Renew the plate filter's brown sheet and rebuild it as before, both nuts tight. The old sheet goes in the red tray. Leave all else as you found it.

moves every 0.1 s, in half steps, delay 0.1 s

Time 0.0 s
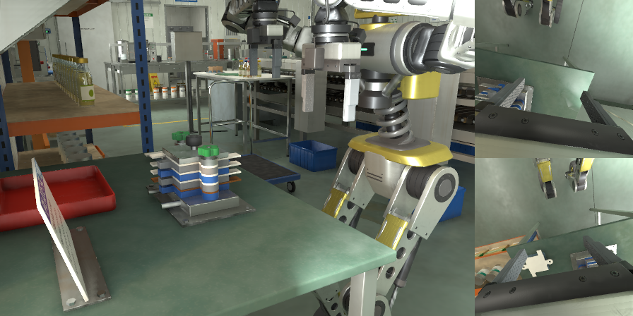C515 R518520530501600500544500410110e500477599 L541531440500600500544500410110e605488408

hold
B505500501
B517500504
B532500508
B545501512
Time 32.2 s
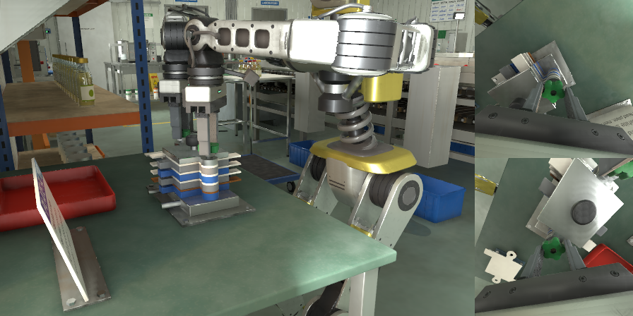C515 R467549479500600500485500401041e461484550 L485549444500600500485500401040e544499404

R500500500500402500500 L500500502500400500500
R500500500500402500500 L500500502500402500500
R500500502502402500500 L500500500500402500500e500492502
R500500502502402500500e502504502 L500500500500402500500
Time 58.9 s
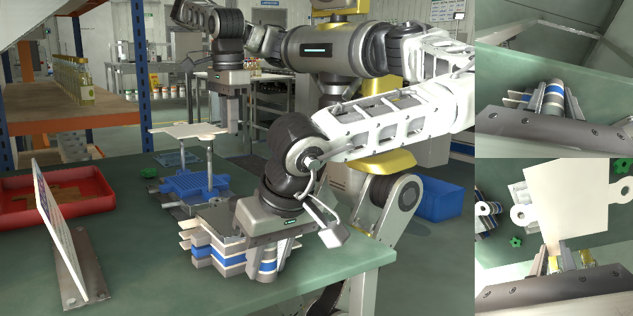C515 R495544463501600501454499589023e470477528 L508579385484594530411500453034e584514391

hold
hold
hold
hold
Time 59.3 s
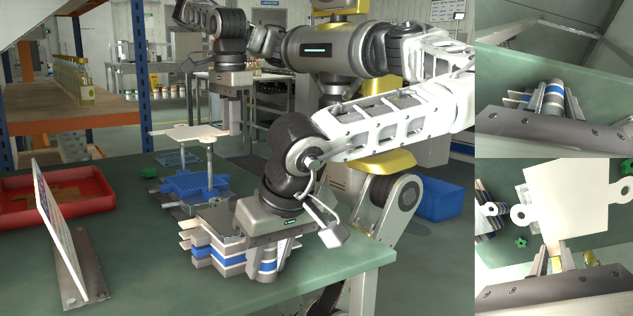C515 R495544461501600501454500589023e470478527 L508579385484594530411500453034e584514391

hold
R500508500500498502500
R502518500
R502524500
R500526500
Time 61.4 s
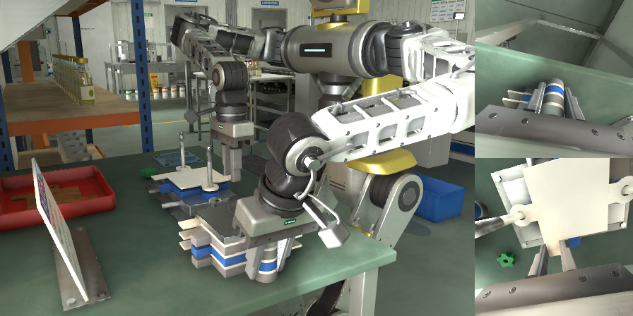C515 R496570461500600500453500588023e469491523 L508579385484594530411500453034e584514391

hold
hold
hold
R500480500
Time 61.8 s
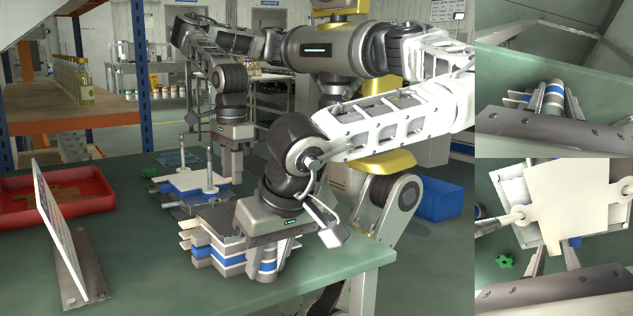C515 R496571461500600500453500588033e469491523 L508579385484594530411500453034e584514391

R500462498500498500500
R505454487498484500503
R511454474494466497506
R517468463489448496500
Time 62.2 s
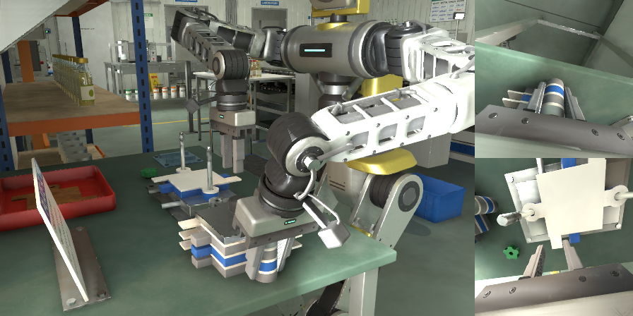C515 R496562459501600498445502584039e469488524 L508579385484594530411500453034e584514391

R521488453484438497503
R520496449484434499500
R517494446484434501504
R505496444484434501500
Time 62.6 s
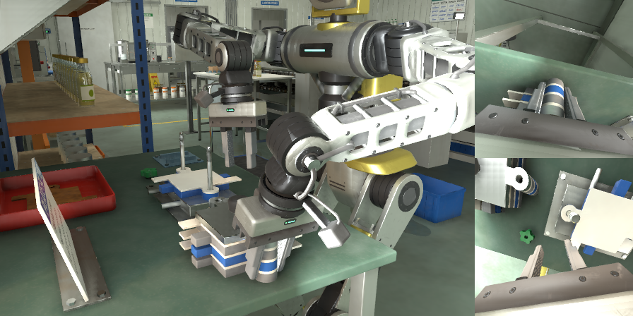C515 R501559448506599489413510549046e471490520 L508579385484594530411500453034e584514391

R491498441481434502503
R476500436478434506500
R464500432478434508504
R458500431478434508500
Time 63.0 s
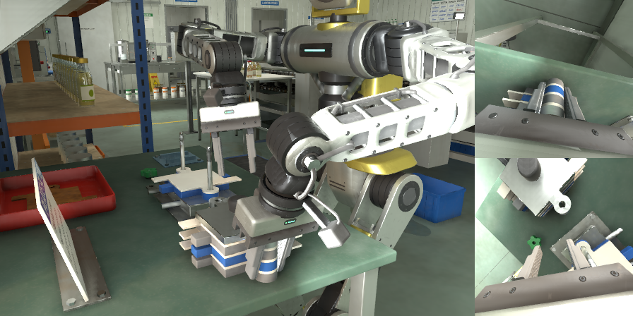C515 R496559432511597478401510493053e474497515 L508579385484594529411500453034e584514391

R460500435478438510500
R467500449482452509500
R476500465488466508500
R487500481493482505500
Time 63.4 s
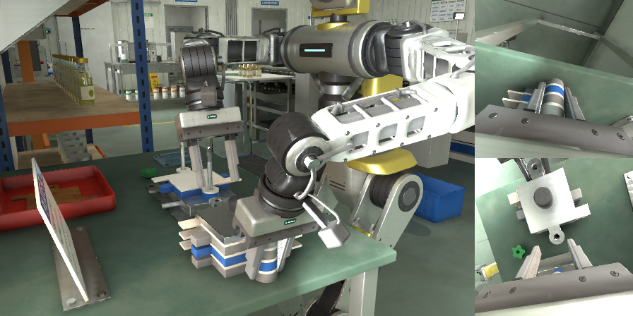C515 R489559422516594471409502458053e477502510 L508579385484594529412500453034e584514391

hold
hold
hold
R500512498
R503528494
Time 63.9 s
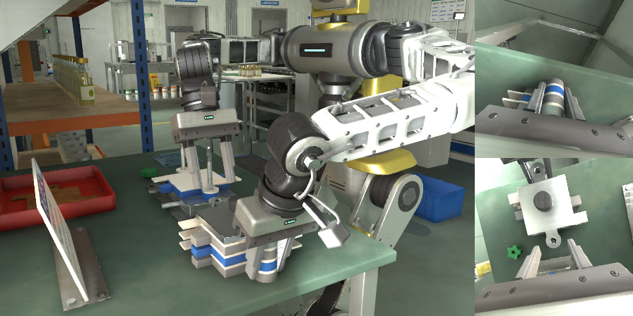C515 R489559420516594470411500454053e478503509 L508579385484594529412500453034e584514391

R505548493
R506562489
R506566489
R506560491
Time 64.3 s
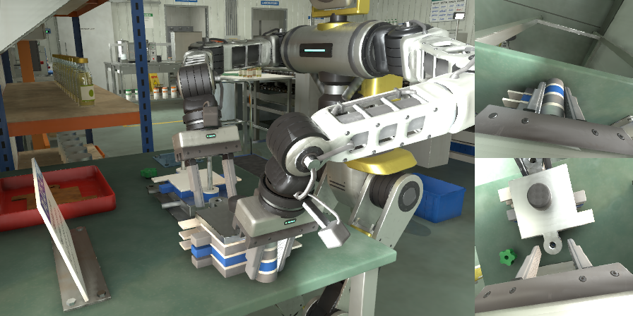C515 R489568419516594470411500454053e481508507 L508579385484594529412500453034e584514391

R503544493
R503530494
R501516496
hold
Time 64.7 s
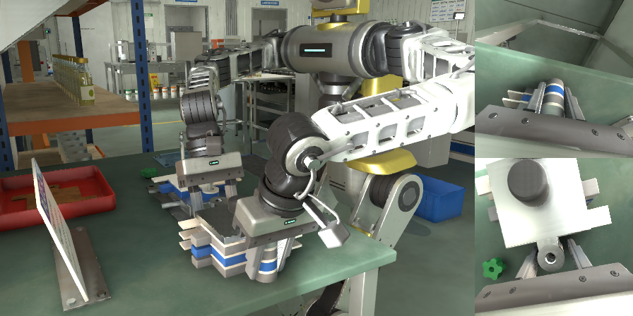C515 R490579417516594470411500454053e485514504 L508579385484594529412500453034e584514391

hold
hold
R500500500500500500470
hold
hold
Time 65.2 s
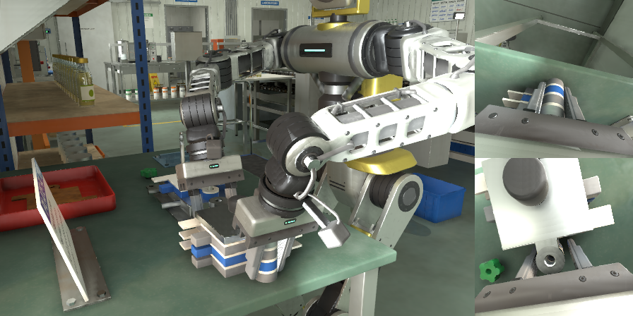C515 R490580417516594470411500454045e485515504 L508579385484594529412500453034e584514391

L500500500
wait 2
R500486500 L500486500
R500468502 L500468500
R497442506 L497444506
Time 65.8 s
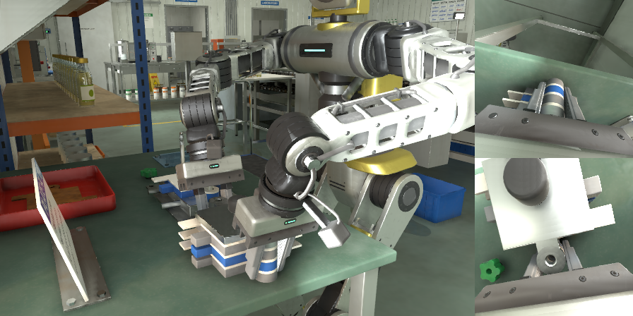C515 R491579417516594470411500454034e485514504 L508579384484594530412500453034e584514391

R493424513 L496426511
R491410517 L493414517
R490404520 L490406518
R490400522 L490404522
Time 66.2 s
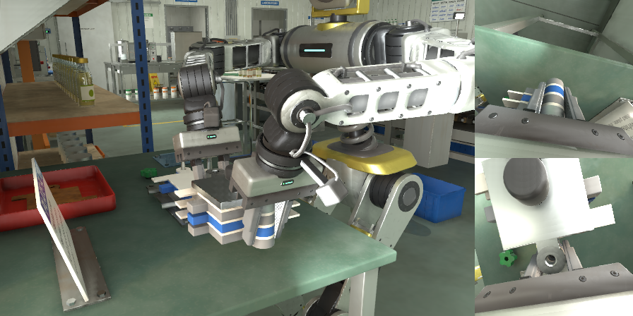C515 R489562419515594470411500454034e479503509 L506561387484594530412500453034e585508390

R486402528 L489404526e488464498
R481414543 L483416544
R476430562 L476432562
R467458583e449470582 L468460581
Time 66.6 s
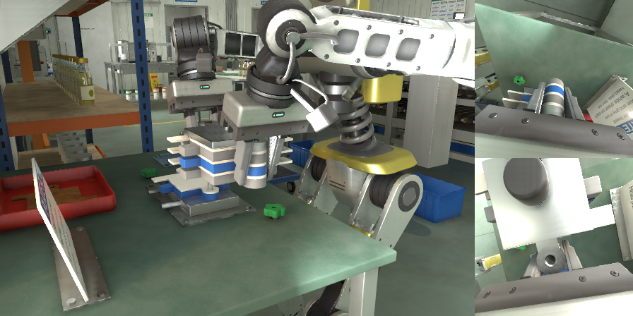C515 R486544425515594470411500454034e474495514 L504544393484594530412500453034e583503390

R465484595 L465486595
R464500601 L464500599
R464504601 L464506601502502500500e456500508
R464506601 L464506601e449498510
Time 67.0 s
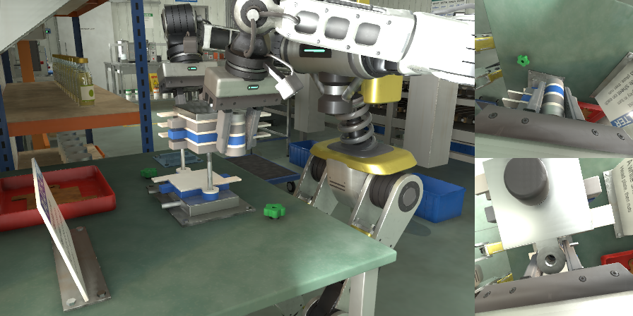C515 R478540448515594470411500454034e462491539 L495539416484594529412500453034e573502391

R464506601 L464506599e444500514
R464506599 L465506597e446498516
R466506591 L468506590e443498520
R475502566 L477502567e458500516
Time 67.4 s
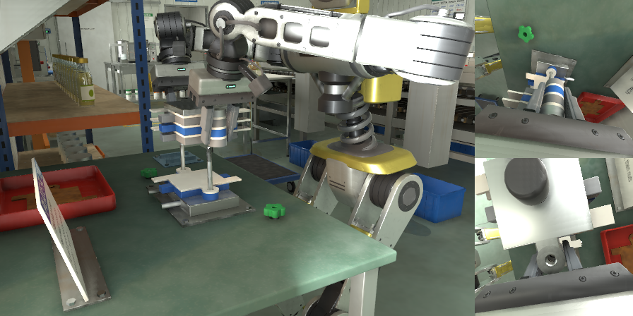C515 R470541470516594470411500454034e458493561 L487541438484594529412500453034e560501395

R486500542 L486500542e473500511
R494500519 L495498517
R497498506 L499498504
L500498500
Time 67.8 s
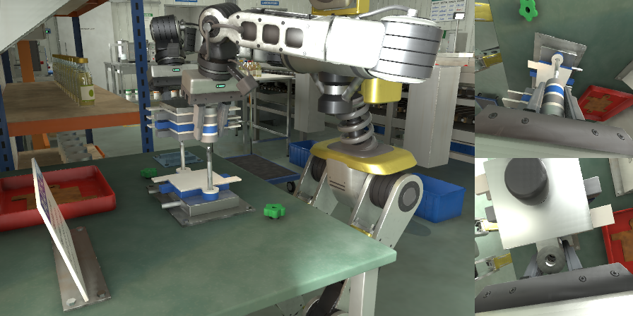C515 R467542478516594470411500454034e458494566 L484542446484594530412500453034e557501397

hold
R500500500
R500506500 L500506498
R500516502 L500514500
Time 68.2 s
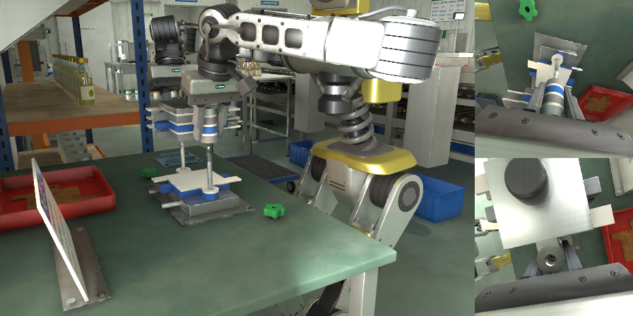C515 R467542478516594470411500454034e458494566 L484542445484594530412500453034e556501397

R502522502 L500520500
R502522502 L500520500
R502522500 L500522500
R502524500 L502522498
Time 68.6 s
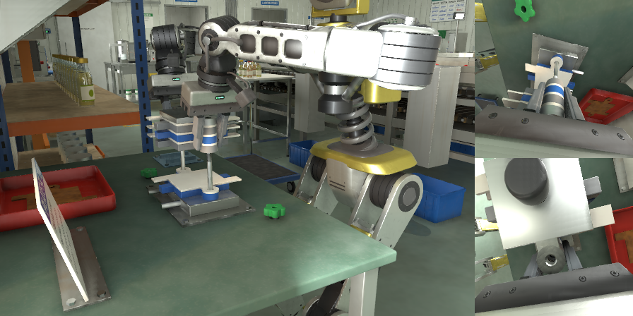C515 R467548478516594470411500454034e458496567 L484548445485594530412500453034e556503397

R502524500 L502522500
R500522502 L500522500
R500524502 L500522500
R500524500 L500522500
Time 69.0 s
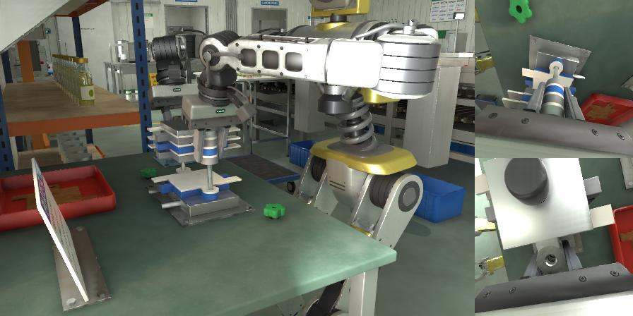C515 R467553478516594470411500454034e458499567 L484554445485594530412500453034e557506397

R500524502 L500522500
R500522502 L500520500
R500524502 L500522500
R500526502 L502522500
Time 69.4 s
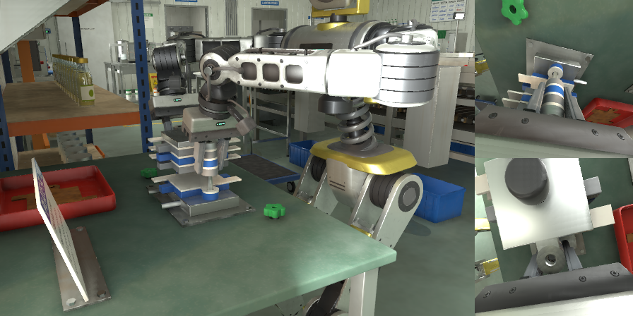C515 R467560478516594470411500454034e458503566 L484560445485594530411500453034e557510397

R500524500 L500522500e504506499
R500522502 L500520500e504506499
R500522502 L500518500e502508500
R500518502 L502516500e502508500
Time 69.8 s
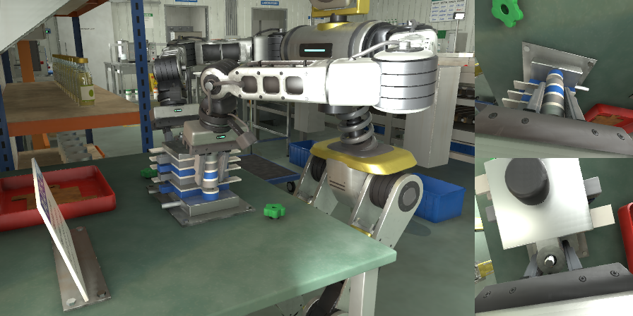C515 R467566478516594470411500454034e458505566 L484566445485594530411500453034e557512397

R500510502 L500508500e504506499
R500504500500498500520 L500502500502500502520e500500500
hold
hold
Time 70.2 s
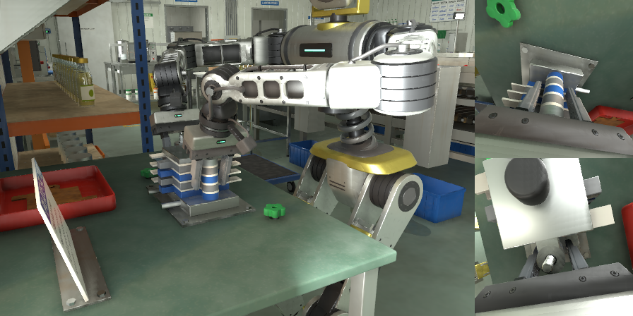C515 R467568478516594469411500454054e458506566 L484567445484594530412500453054e557512397

hold
hold
hold
R493496517 L509496483
R481490535 L521490465500500498500
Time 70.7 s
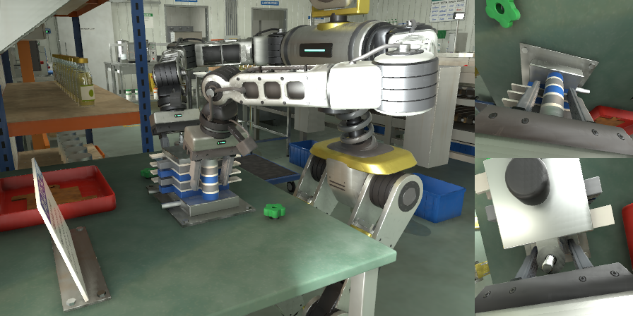C515 R467567478516594470412500453054e458506566 L484567445484594530411500454054e558512397

R467484555501492504500 L536484450499492496500
R454482567504480511505 L550484444496480491505
R444490556510452522500e502480521 L568492462490452478500
R439502541517424530503e495482485 L583500490484424468504
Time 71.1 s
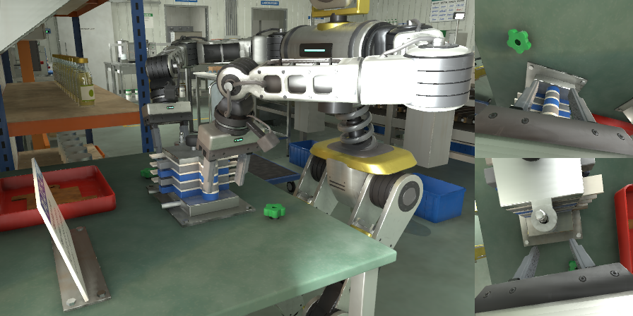C515 R458564490514595473418496443059e459504576 L494564434486595526418503443059e567510393

R437506532523410531500e496486471 L589506503480410468500
R439506529523410527500e495484464 L584506506479410473500
R451504523521428518500e497490475 L568504505481428482500
R466502516514450511500e498496481 L546502505486450489500
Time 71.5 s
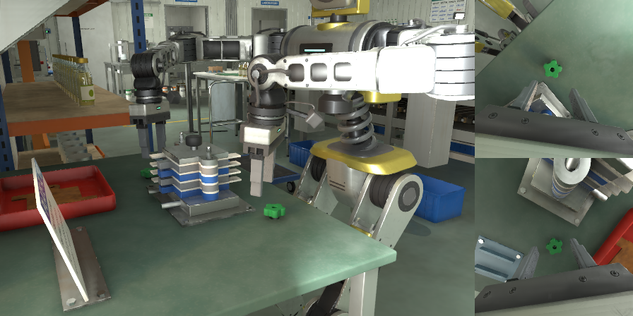C515 R445565497503600495470496405062e458501571 L512565435496600505470504405063e574506391

R484502507507474505500 L522502502491474492500
R495502503504492503503
R498500500 L500500500
L500498500502500500500
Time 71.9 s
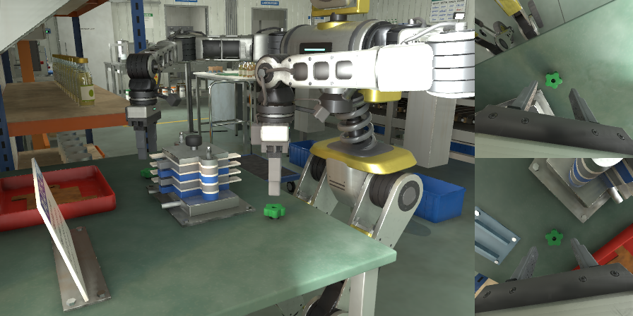C515 R442566499500600501487501401065e458500569 L517565435500600499487500401063e574506391

hold
hold
hold
R502514498498496500497 L500516502500494500500
R502530498498492500493 L500532502500490500495
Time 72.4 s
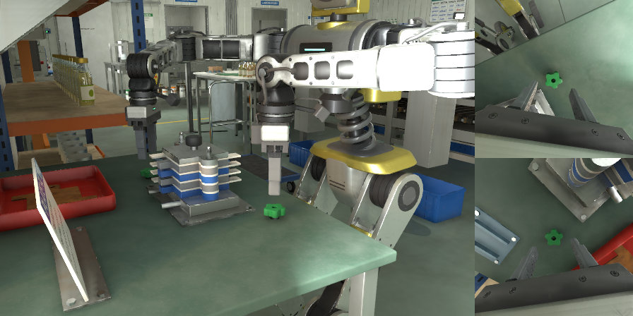C515 R442566499500600500488500401065e458501568 L517566435500600500488500401063e574506391

R500546500500488500500 L500546502500486500500
R500554500500486500500 L502554502500482500500
R500548500500490500500 L502548502
R500534500 L500532500
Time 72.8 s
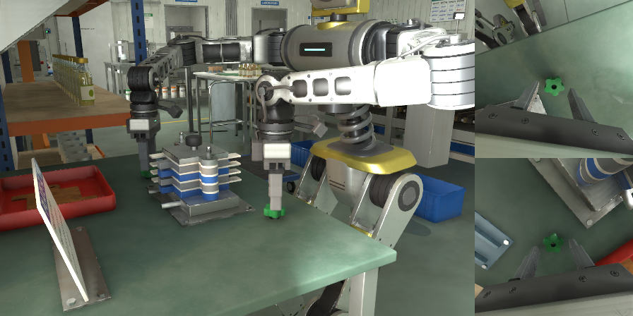C515 R442576499500600500496500400058e458505567 L517576436500600500499500400058e573511392

R500516500 L500516500
R500504500
hold
hold
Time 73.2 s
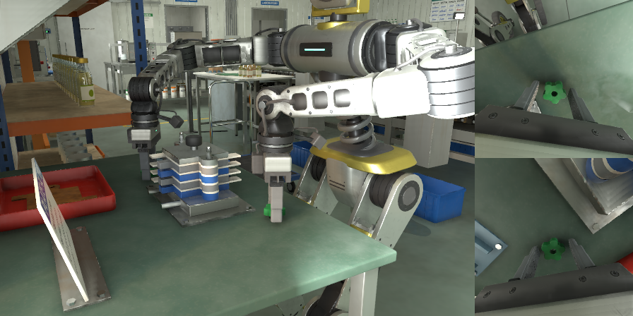C515 R442579499500600500497500400058e458506567 L517579436500600500499500400058e573512392

R500500502500500500471 L500500500500498500471
hold
hold
hold
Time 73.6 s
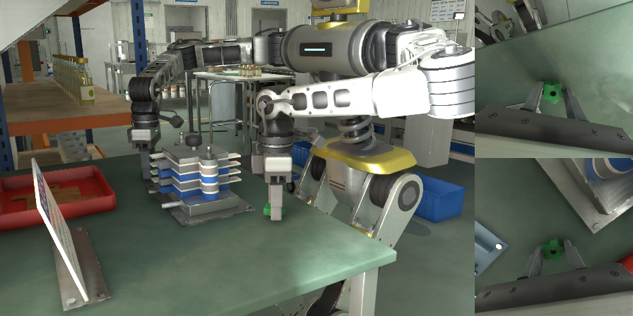C515 R442579499500600500497500400040e458506567 L517579436500600500500500400040e573512392

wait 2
R500484498 L500484500
R500464498500494500500 L498464500500494500500
R507438495500472500500 L491438502500472500500e492470498
R514418491500448500500 L483416505500448500500
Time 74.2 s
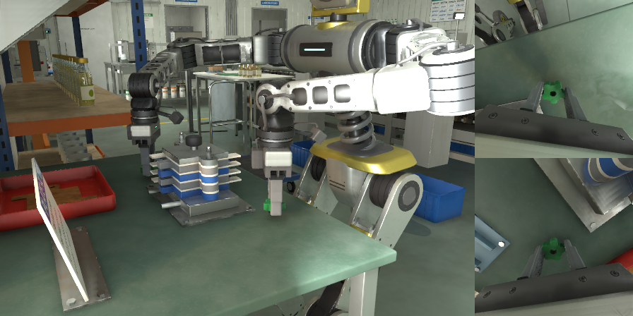C515 R442576499500600500499500400040e458505568 L517575435500600500502500400040e573511392

R515406487500434500500 L480404506500434500500
R517402487502428500500e502450490 L478400506500428500500
R522402482502424500500 L472402509500424500500
R529410477500420500500 L461410511500420500500
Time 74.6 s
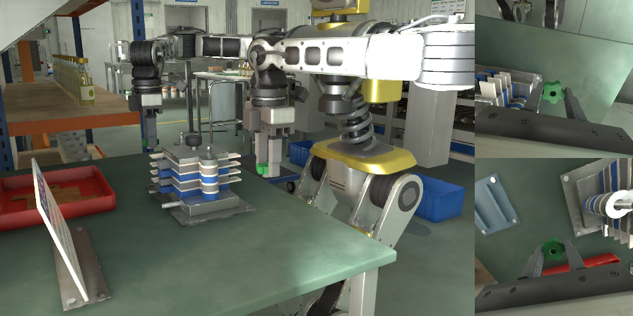C515 R445556496500600500545500410040e458496567 L512555437499600500547500412040e569502392

R543436466500416500500 L442438515500418500500e443464521
R558464452500416500500 L425466520500418500500e431472529
R566490446500424500500 L416492522500426500500e428484535
R563508447500434500500 L418510523500436500500
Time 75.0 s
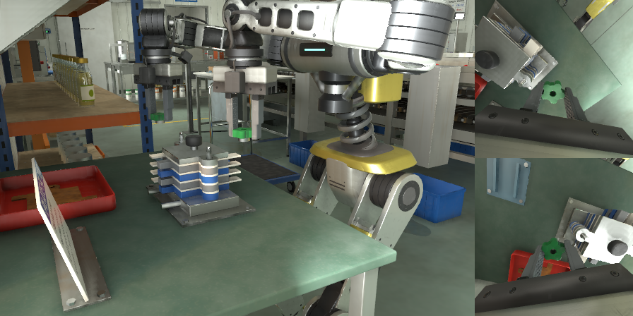C515 R455541489500600500589500454040e459489561 L500541440500600500589500455040e557495397

R549512459500450500500 L435512518500452502500
R534508472500466500500 L457510512500468502500
R519504485500484500500 L476506506500482502500
R505502495500496500500
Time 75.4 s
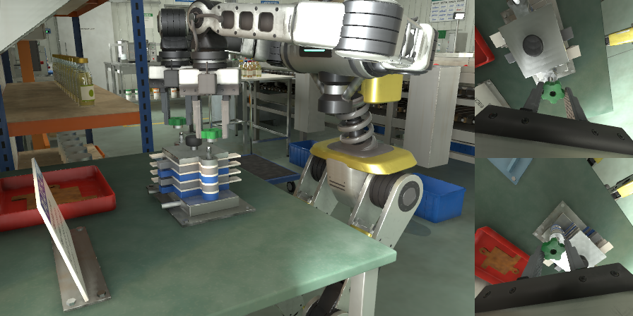C515 R466543479500600500600500493040e459490551 L486542444501600500600499492040e545494404

hold
hold
R502508502 L502508500
R502516502 L502516500
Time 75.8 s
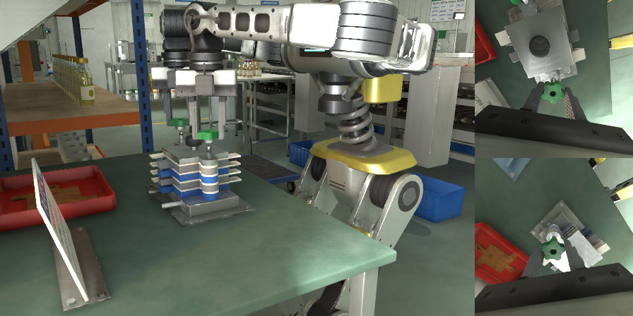C515 R467543479500600500600500494040e459491551 L485543444500600500600500495040e544495404

R502520502 L502522500
R500522500 L502522500
R500522500 L500522500
R500518500 L500520500
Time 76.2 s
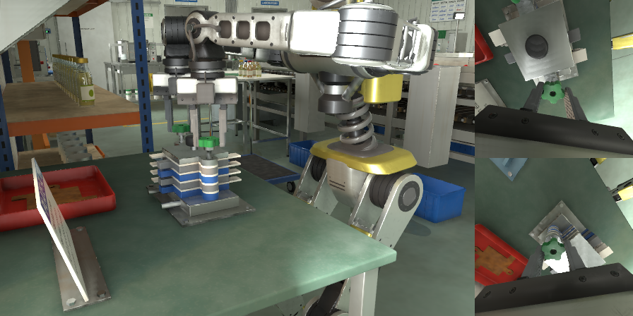C515 R467547479500600500600500494040e459492551 L485547445500600500600500494040e545496404

R500510500 L500512500
R500504500
hold
hold
R500502498500546500500 L502502500500546500500
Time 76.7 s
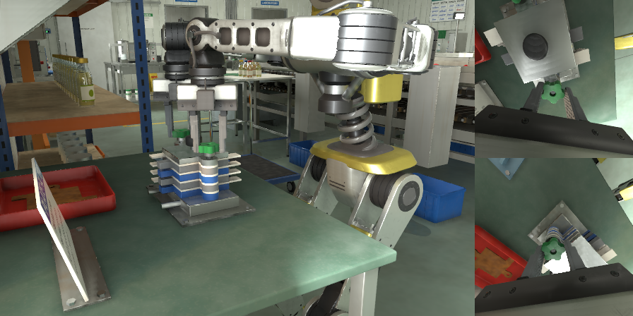C515 R467549479500600500600500494040e459494551 L485549445500600500600500495040e545498404

R500502498498592500500 L502502498500592498500e502500498
R500502498498606500500 L502502498500606498500
R498502498500608500500e502486500 L500502498500608500500
R498502498500608500500 L500502498500608498500
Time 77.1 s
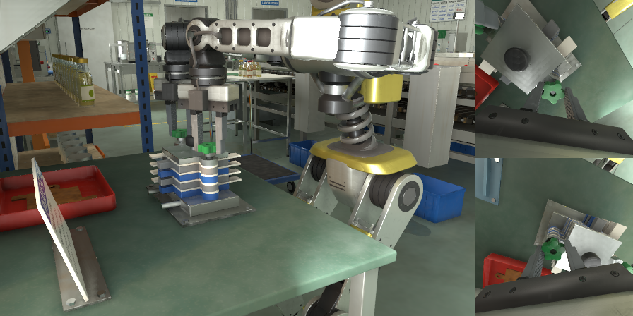C515 R467549479500600500576500435040e459492551 L485549444499600500576500435040e545498403

R498502498500608500500 L500502498500608498500
R498502498498606500500 L500502498500608500500e500500500
R498502498498606500500 L500502498500606500500
R498502500500608500500 L500502500498606500500
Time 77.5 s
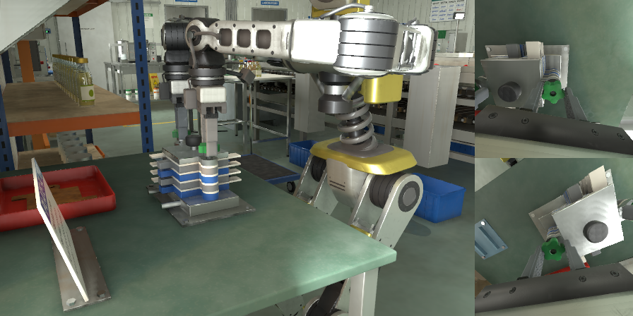C515 R467550479500600500505500400040e459491550 L485549444500600500504501400040e545499403

R498502500500608500500 L500502500498608500500
R498502500498606500500e502488500 L500502500500608500500e498498502
R498502500498606500500 L500502500498608500500
R498502500498608500500 L500502500498608500500
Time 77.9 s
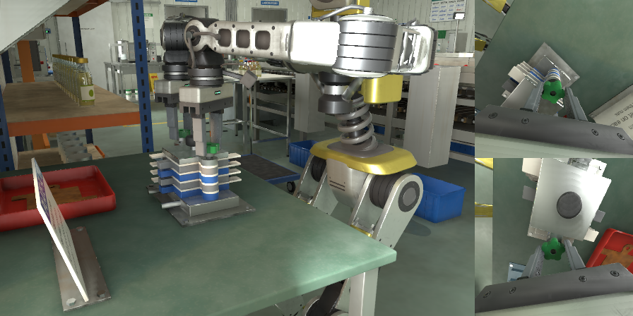C515 R467550478500600500438500422040e460489550 L485549444500600501438500422040e545499404

R498502500498608500500 L500502500500608500500
R498502500498608500500 L500502500500608500500e500500500
R500502500500608500500 L500502502500606502500
R500502500500606500500 L500502502500606502500
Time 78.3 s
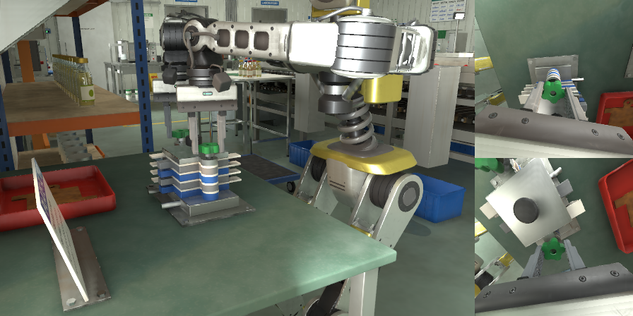C515 R466550479500600500400500492040e460487550 L484550444500600500400500492040e544500404

R500502500498606500500e504484501 L500502502500608502500
R500502500500608500500 L500502502500608502500
R500502500500608500500 L500502502500608502500e500498500
R500502500498606500500 L502502502500608500500
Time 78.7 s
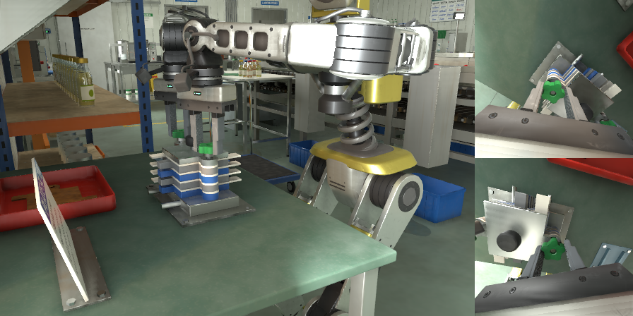C515 R466550479500600500426500568040e461484550 L484550444500600500426500567040e544501404

R502502500500606500500 L502502502500608500500
R502502500500608500500 L502502502502608500500
R502502500500600500500 L502502500502600500500e502498498
R500502500500562500500 L502502500500562500500
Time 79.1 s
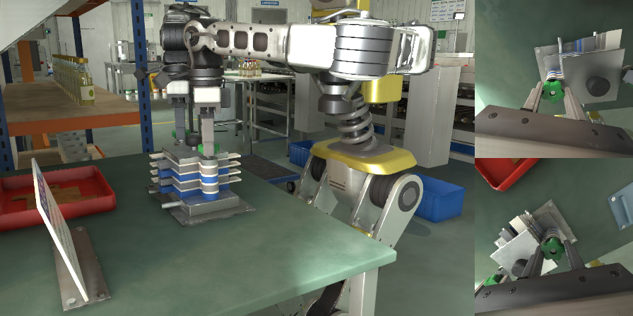C515 R466550479500600500509500600040e461481550 L484550445500600500509500600040e544501404

R500502498500522500512 L502502500500520500512
R500502498500502500500
R500502500500488500500 L500500500502490500500
R500498500500448500500 L498498500502448500500
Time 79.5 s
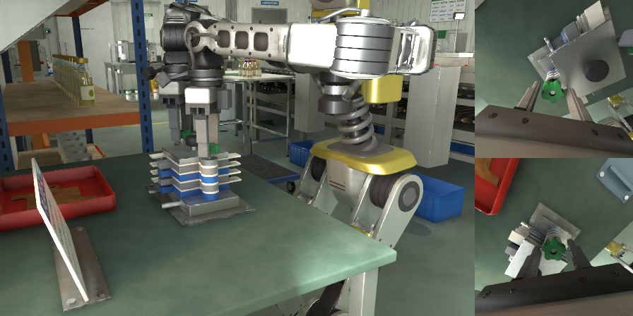C515 R466550479500600500526500596052e462481550 L485550445500600500526500596052e544500404

R500496500500406500500 L498498498500404500500
R500498500500388500500e497508504 L500498498500386500500
R500500500500384500500 L500498500500384500500
R500500498500382500500e498508502 L500498500500384500500e500492500
